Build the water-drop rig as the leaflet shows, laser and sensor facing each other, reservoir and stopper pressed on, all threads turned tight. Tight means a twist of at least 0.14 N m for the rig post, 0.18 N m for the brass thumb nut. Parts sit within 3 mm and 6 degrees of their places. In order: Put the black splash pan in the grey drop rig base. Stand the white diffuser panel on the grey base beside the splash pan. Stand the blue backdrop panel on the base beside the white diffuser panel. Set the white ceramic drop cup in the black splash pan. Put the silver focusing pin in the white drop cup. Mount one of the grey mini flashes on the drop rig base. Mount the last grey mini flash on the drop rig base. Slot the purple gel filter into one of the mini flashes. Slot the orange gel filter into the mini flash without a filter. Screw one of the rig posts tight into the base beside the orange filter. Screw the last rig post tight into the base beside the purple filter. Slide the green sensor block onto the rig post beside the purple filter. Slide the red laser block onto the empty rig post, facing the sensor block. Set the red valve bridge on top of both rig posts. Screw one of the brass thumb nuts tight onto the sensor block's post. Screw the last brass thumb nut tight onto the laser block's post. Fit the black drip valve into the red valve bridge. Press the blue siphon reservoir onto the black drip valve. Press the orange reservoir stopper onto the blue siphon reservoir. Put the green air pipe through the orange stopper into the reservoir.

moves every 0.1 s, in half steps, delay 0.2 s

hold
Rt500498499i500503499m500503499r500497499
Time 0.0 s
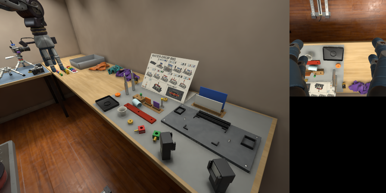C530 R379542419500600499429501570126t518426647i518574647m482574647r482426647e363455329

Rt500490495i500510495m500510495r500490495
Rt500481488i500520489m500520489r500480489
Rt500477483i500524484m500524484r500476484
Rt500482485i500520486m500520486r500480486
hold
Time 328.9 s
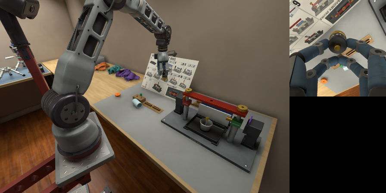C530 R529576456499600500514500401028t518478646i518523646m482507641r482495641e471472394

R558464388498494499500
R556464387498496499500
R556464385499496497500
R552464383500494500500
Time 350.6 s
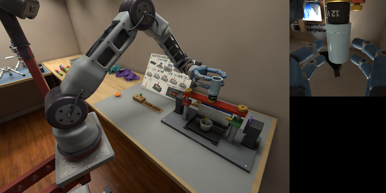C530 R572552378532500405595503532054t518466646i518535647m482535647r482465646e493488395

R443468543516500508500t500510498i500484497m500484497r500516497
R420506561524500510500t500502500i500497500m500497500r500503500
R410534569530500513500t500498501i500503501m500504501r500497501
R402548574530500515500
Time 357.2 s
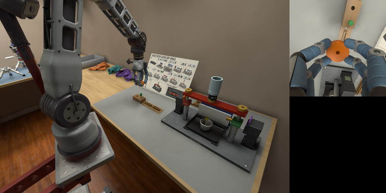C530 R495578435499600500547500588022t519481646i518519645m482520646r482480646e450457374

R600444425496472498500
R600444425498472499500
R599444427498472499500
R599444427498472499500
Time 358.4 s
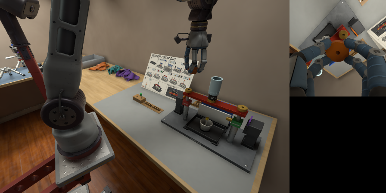C530 R557543388500600500488500599022t519481646i518519645m482520646r482480646e470461360

R555516458499484497500i501469485m501469485r501531485
R521542486i501469485m501469485r501531485
R502536501i501469485m501469485r501531485
R499518502i501469485m501469485r501531484
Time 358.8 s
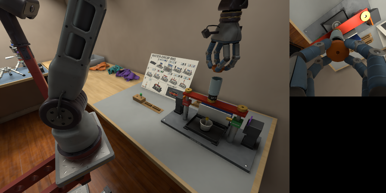C530 R572542377500600500474500597022t519481646i518520645m482520646r482480645e480466358

Ri501469485m501469485r501531484
Ri501469485m501469485r501531484
Ri501469485m501469485r501531485
Ri502469485m502469485r502531485
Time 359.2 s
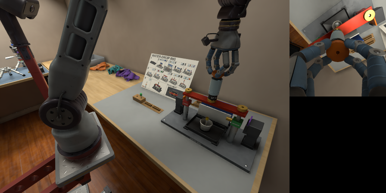C530 R572545377501600500474500597022t519481646i518520645m482520646r482480645e480466359

R500502500i502469485m502469485r502531484
R501504498499500502500i502469485m502469485r502531484
R500508496498500504500i502469485m502469485r502531484
R499510497i502469485m502469485r502531484
R500510500i502469485m502469485r502531484
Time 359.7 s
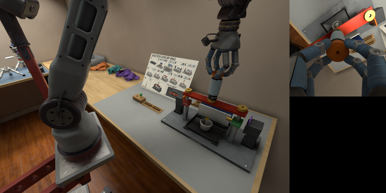C530 R572546377500600499474501597022t519481646i518520645m482520646r482480645e481466359

R500512500i502469485m502469485r502531484
R500512500i502469485m502469485r502531484
R500512500i502469485m502469485r502531484
R500512500i502469485m502469485r502531484
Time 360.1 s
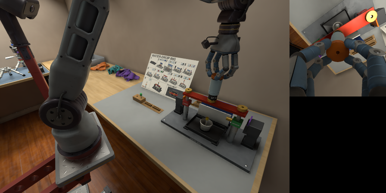C530 R572549377499600499474501597022t519481646i518520645m482520646r482480645e482467359

R500514500i502469486m502469486r502531485
R500518500i502469485m502469485r502531485
R500522500i502469485m502469485r502531485
R500524500
R500524500
hold
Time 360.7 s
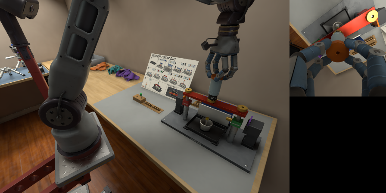C530 R572549377500600499474501597022t519482645i518519645m482520645r482480645e481467359

hold
R500510500t499518492i500475489m500474489r500525489
R500502500t500507498i500490497m500490497r500510497
R500500500t500499500i500499500m500499500r500501500
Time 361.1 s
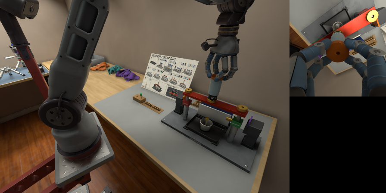C530 R572550377500600499474501597022t519482645i518519645m482520645r482480645e482467359

Ri500501500m500501500r500499500
hold
Rt500500499
Rt500498500i500501500m500502500r500499500
Rt499493500i500506500m500506500r500494500
Rt499488500i500511500m500510500r500490500
Rt499490501i500512501m500510501r500489501
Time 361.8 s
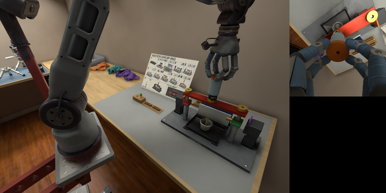C530 R572549377499600499474501597028t520478646i518522646m482523646r482477646e482467359

Rt499495501i500506501m500505501r500495501
Rt500500501i500501501
Rt500501500m500499500r500501500
Rr500501500
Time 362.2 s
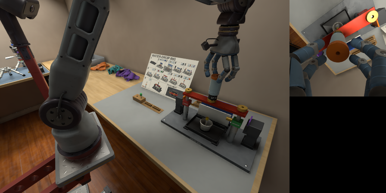C530 R572550377499600499474501597047t519469646i518532647m482532647r482468647e482467359

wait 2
R500474500
R496448503t500501500i500498500m500498500r500502500
R479442519t500505500i500495500m500495500r500505500
R461458538502500501500i500495500m500495500r500505500
R438496561t500505500i500495500m500495500r500505500
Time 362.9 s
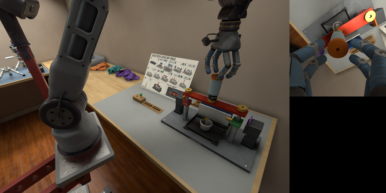C530 R572543377500600499474501597046t519469646i518531647m482531647r482469647e479465359

R425534574t500505500i500495500m500495500r500505500
R418556580t500502500i500498500m500498500r500502500
R419560578t500506498i500490497m500491497r500510497
R418560580t500501500i500498500m500499500r500501500
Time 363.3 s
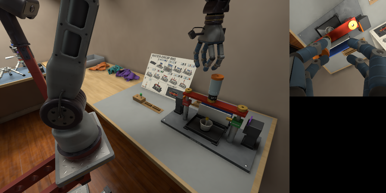C530 R558544390499600499474500597033t519476646i518525647m482525647r482475647e469461362

R419558580t500504500i500494499m500494499r500506499
R418558580t500511497i500484495m500484495r500515495
R420560579t499500500i500499500m500499500r500501500
R419558578t500497501i500505502m500505502r500495502
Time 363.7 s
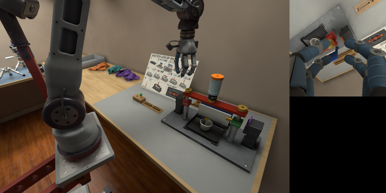C530 R541557407499600499474501597024t519479646i518520646m482520646r482480646e462459367

R419558580
R419558580t500497501
R419560580r500498500
R419558578i500501500
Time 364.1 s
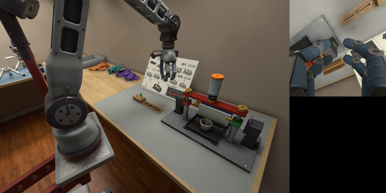C530 R524569424500600499474501597026t519479646i518521647m482521647r482479647e459460374

R419558578
R419558580503500499500
R420562579
R426568572
